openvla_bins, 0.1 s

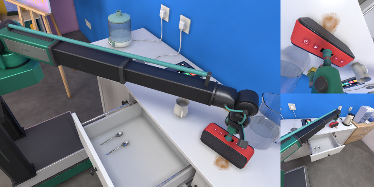R 329 170 778, 0 73 69, -100 5 -6, 0. Camera 1535, 0 -73 -69

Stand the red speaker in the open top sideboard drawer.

128 123 123 126 129 127 0
